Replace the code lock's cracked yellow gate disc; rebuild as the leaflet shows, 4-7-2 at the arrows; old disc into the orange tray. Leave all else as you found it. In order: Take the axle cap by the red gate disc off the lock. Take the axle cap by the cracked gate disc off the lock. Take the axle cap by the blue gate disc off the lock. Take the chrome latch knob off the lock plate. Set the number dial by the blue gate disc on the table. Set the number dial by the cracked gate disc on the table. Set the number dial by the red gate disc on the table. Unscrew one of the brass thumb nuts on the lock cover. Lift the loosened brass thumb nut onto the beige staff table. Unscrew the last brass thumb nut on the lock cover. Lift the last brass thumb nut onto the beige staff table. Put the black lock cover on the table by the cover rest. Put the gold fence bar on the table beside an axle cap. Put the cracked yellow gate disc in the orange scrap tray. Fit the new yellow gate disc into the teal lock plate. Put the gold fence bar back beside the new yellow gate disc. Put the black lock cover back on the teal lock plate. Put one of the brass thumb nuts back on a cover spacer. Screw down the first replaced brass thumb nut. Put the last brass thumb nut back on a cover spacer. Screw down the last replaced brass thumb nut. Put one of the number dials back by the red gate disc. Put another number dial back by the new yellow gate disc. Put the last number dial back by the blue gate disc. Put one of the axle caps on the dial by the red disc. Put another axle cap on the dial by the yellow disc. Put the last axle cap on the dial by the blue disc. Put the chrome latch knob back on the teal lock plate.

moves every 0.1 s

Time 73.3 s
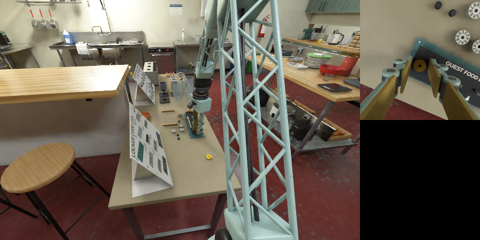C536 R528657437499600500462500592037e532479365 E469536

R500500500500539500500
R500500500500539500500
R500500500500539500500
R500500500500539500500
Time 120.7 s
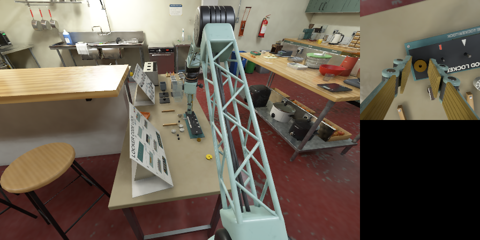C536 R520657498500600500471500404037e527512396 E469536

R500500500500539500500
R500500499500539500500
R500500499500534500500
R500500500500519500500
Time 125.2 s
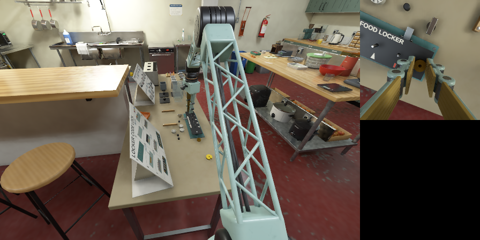C536 R520657498500600500452500588024e527512397 E469536

R501501500500461500500
R501501500500461500500
R501501500500461500500
R501501500500461500500
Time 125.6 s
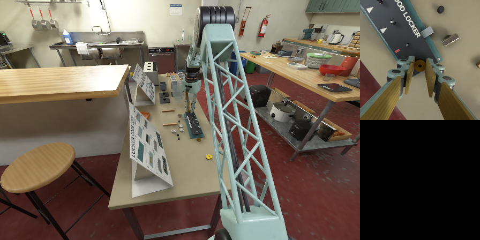C536 R520657497500600499414500552024e527512397 E469536

R501501500500462500513
R501501500500472500500
R501501501500487500500
hold
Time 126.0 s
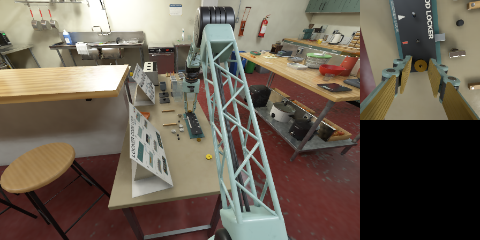C536 R520657498500600499401500513037e527512397 E469536

hold
R500500500501511500500
R500500500501527500500
R500499499500537500500
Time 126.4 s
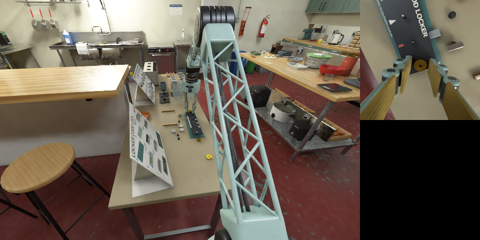C536 R520657498500600500408500539037e527512396 E469536

R500500500500540500500
R500500500500540500500
R500500500500539500500
R500500500500539500500
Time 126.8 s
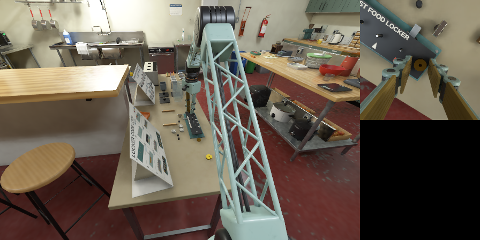C536 R520657498500600500447500585037e527512396 E469536

R499500500500539500500
R500500500500539500500
R500500500500538500500
R500500500500539500500
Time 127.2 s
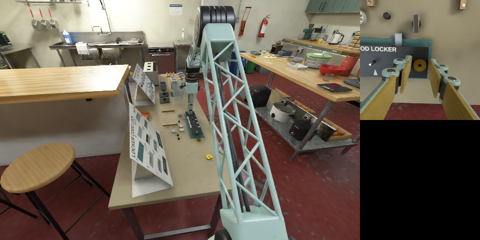C536 R520657498500600500504500600037e527512396 E469536

R500500500500539500500
R500500500500539500500
R500500500500539500500
R500500500500539500500
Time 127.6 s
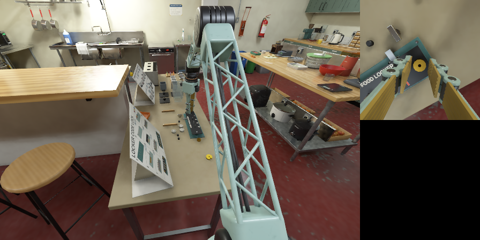C536 R520657498500600500561500580037e527512396 E469536

R500500500500539500500
R500500500500539501500
R500500500500538501500
R500500500500538500500
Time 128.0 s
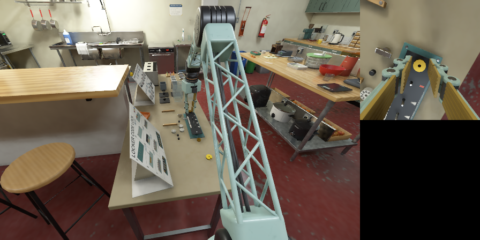C536 R520657498500600500595500532037e528512396 E469536

R500500500500539500500
R500500500500539500500
R500500500500539500500
R500500500500539500500
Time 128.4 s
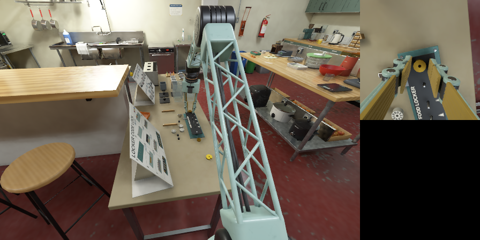C536 R520657498500600500596500472037e527512396 E469536

R500500500500539500500
R500500500500539500500
R500500500500539500500
R500500500500539500500
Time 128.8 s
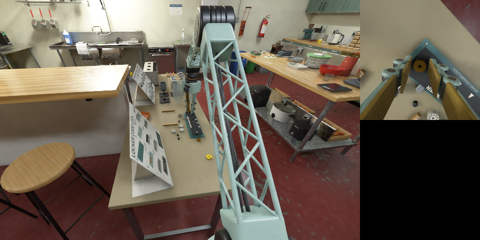C536 R520657498500600500569500427037e527512396 E469536

R500500500500539500500
R500500500500539500500
R500500500500539500500
R500500500500539500500
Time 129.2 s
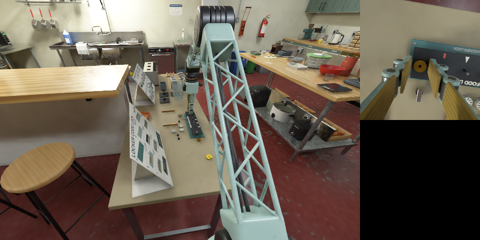C536 R520657498500600500507500400037e527512396 E469536

R500500500500538500500
R500500500500538500500
R500500500500539500500
R500500500500539500500
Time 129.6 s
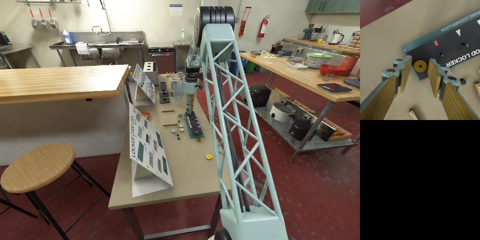C536 R520657498501600500450500414037e527512397 E469536

R500500500500539500500
R500500500500534500500
R500500500500519500500
hold
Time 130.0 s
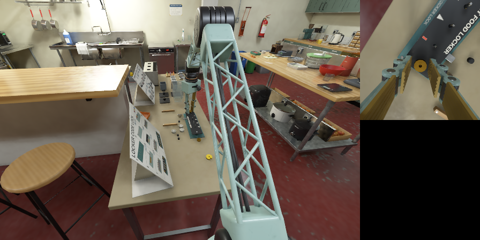C536 R520657498500600500420500440037e527512397 E469536

hold
R500500500501499500463
hold
R500500499500500500500
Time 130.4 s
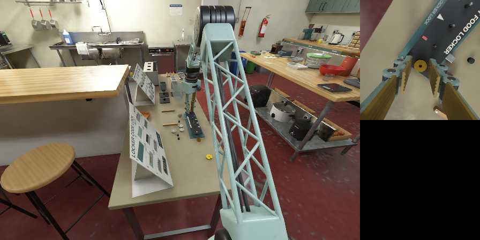C536 R520657498500600500420501439031e527512396 E469536

hold
hold
hold
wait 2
R500500501500483500500
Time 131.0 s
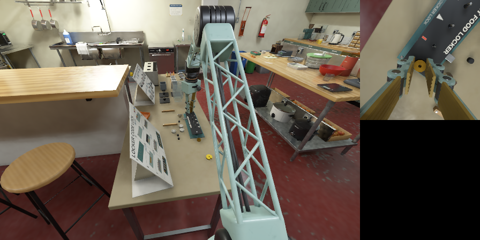C536 R520657497500600500420500440024e527512396 E469536

R500500501500466500500
R500500500500461500500
R500500500500461500500
R500500500500461500500
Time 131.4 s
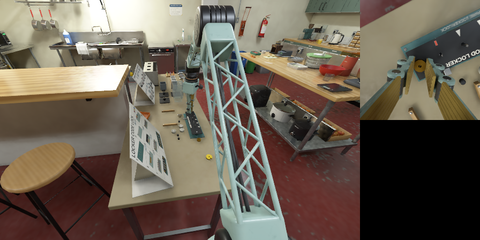C536 R520657498500600500464500407024e527512396 E469536

R500500500500461500500
R500500500500461500500
R500500500500461500500
R500500500500461500500
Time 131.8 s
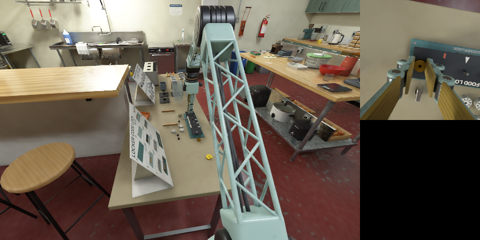C536 R520657498500600500523500403024e527512396 E469536

R500500500500461500500
R500500500500461500500
R500500500500461500500
R500500500500461500500
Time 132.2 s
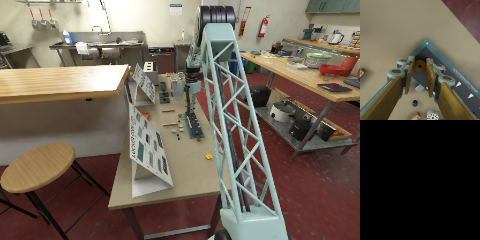C536 R520657498500600500575500433024e527512396 E469536

R500500500500461500500
R500500500500461500500
R500500500500461500500
R500500500500461500500
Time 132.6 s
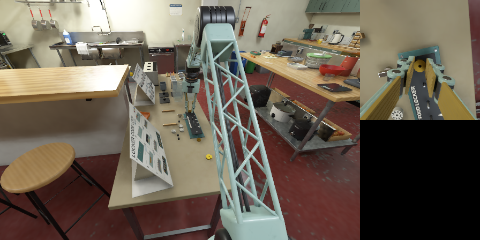C536 R520657498500600500599500488024e527512396 E469536

R500500500500461500500
R501500500500461500500
R501500500500461500500
R501500500500461500500
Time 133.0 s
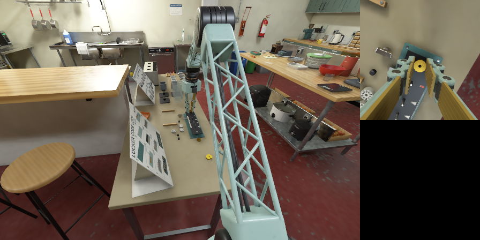C536 R520657498500600500589500546024e527512397 E469536

R500500500500461500500
R501500500500461500500
R501500500500461500500
R501500500500461500500
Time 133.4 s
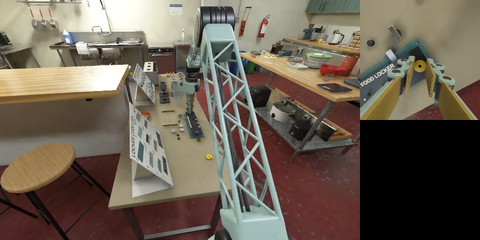C536 R520657498500600500547500588024e527512397 E469536

R501500500500461500500
R501500500500461500500
R501501500500461500500
R501501500500461500500
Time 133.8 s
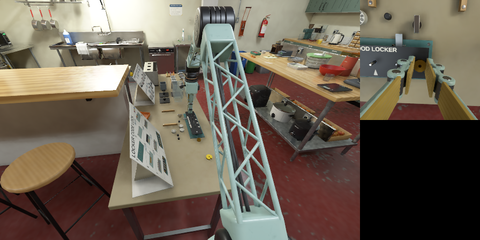C536 R520657498500600500488500599024e527512397 E469536

R501501500500461500500
R501501500500461500500
R501501500500461500500
R501501500500461500500
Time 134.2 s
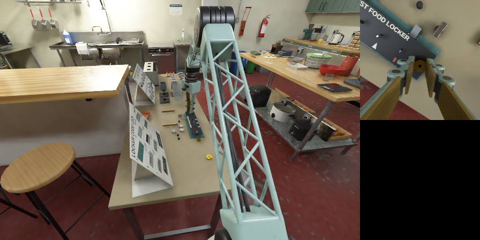C536 R520657498500600500434500575024e527512397 E469536

R501501500500461500500
R501501500500461500500
R501501500500461500513
R501501501500472500500
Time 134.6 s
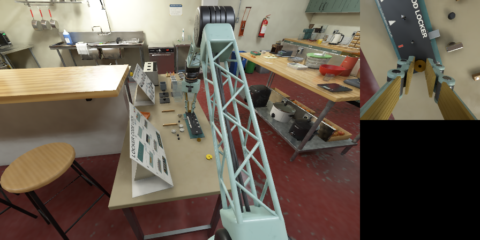C536 R520657497500600500403500524026e527512396 E469536

R501501500500488500500
R500500500
hold
R500500500500511500500
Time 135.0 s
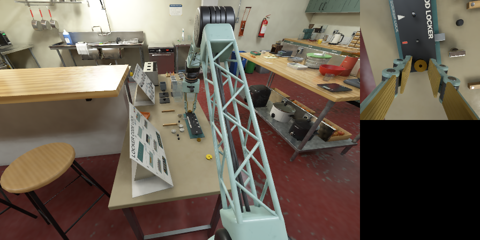C536 R520657498500600500401500513037e527512396 E469536

R500500500500527500500
R500500500500537500500
R500500500500539500500
R500500500500539500500
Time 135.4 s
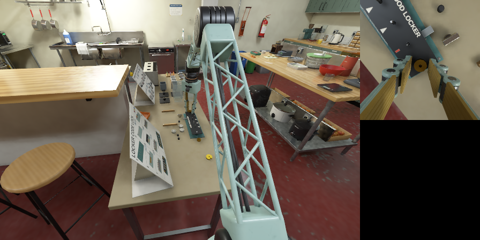C536 R520657498500600500419500559037e527512397 E469536

R500500500500539500500
R500500500500539500500
R500500500500539500500
R500500500500539500500
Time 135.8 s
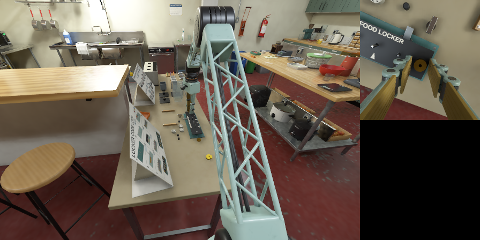C536 R520657498500600500467500594037e527512397 E469536

R500500500500539500500
R500500500500539500500
R500500500500539500500
R500500500500539500500
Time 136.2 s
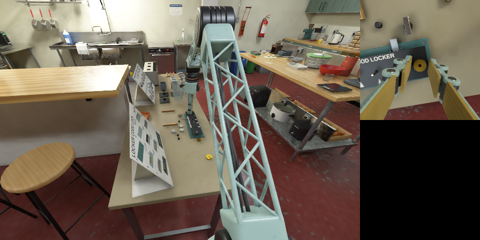C536 R520657498500600500527500596037e527512397 E469536

R500500500500539500500
R500500500500539500500
R500500500500539500500
R500500500500539500500
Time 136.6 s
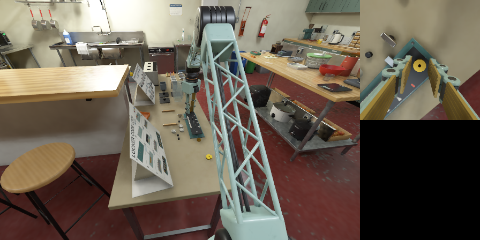C536 R520657498500600500577500564037e527512396 E469536

R500500500500539500500
R500500500500538500500
R500500500500538500500
R500500500500539500500
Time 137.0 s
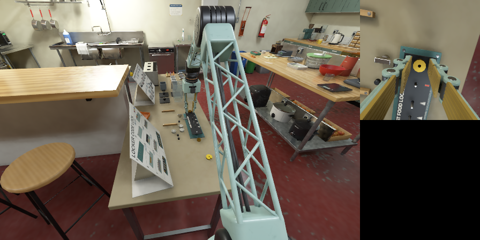C536 R520657498500600500600500510037e527512396 E469536

R500500500500539500500
R500500500500539500500
R500500500500539500500
R500500500500539500500
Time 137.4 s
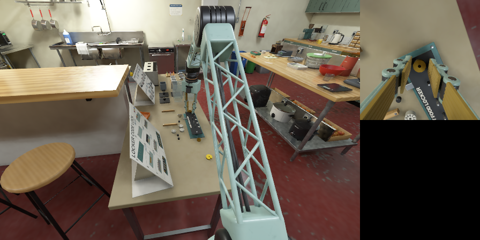C536 R520657498500600500587500451037e527512396 E469536

R500500500500539500500
R500500500500539500500
R500500500500539500500
R500500500500539500500
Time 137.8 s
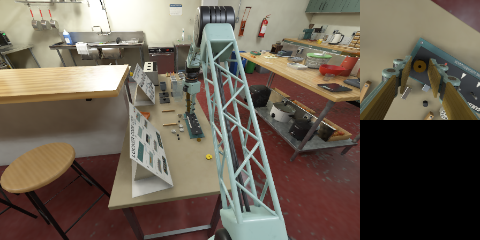C536 R520657498500600500544500410037e527512396 E469536

R500500500500538500500
R500500500500538500500
R500500500500539500500
R500500500500539500500
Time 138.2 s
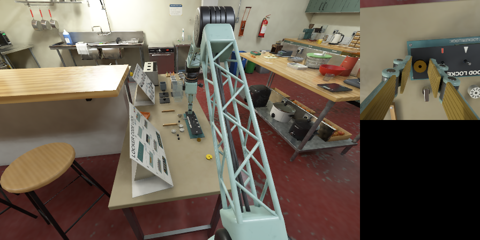C536 R520657498500600500485500401037e527512397 E469536

R500500500500539500500
R500500500501539500500
R500500500501539500500
R500499500500534500500
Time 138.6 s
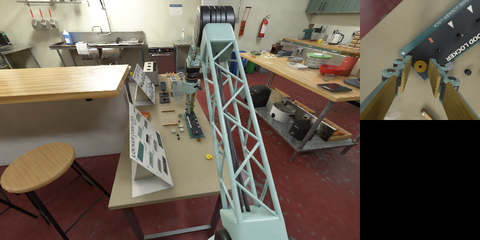C536 R520657498500600500432501427037e527512396 E469536

R500500500500519500500
hold
hold
R500500500500499500463
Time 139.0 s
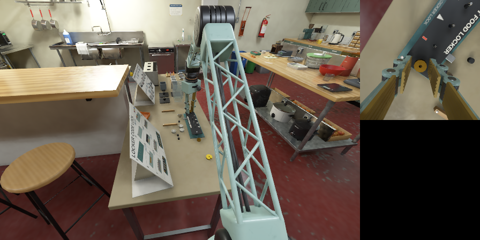C536 R520657498500600500420501440037e527512396 E469536

hold
hold
hold
hold
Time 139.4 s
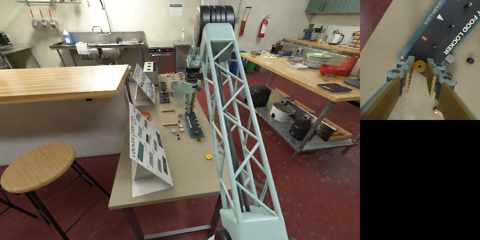C536 R520657497500600500421500439025e527512396 E469536

hold
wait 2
R500500501500483500500
R500500501500467500500
R500500501500461500500
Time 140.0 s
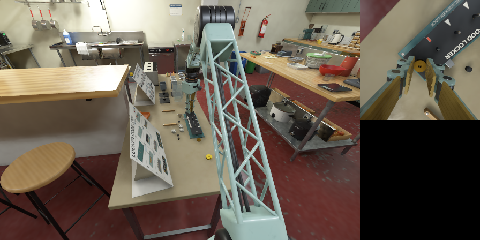C536 R520657497500600500438500422025e527512396 E469536

R500500501500460500500
R500500501500460500500
R500500500500460500500
R500500500500460500500
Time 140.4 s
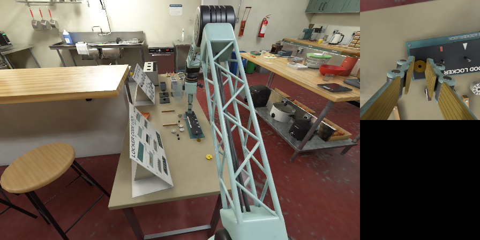C536 R520657498500600500486500401025e527512396 E469536

R500500500500461500500
R500500500500461500500
R500500500500461500500
R500500500500461500500
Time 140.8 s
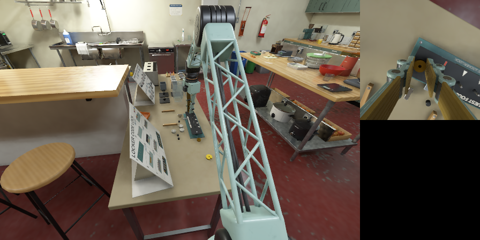C536 R520657498500600500552500415025e527512396 E469536

R500500500500461500500
R500500500500461499500
R500500500500461500500
R500500500500461500500
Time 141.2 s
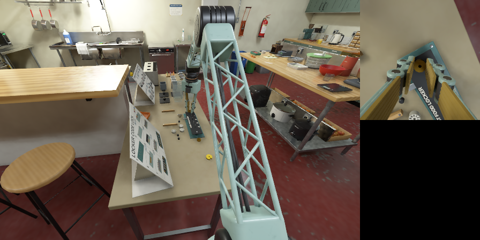C536 R520657498500600500591500459025e528512396 E469536

R500500499500461500500
R500500499500461500500
R500500500500461500500
R500500500500461500500
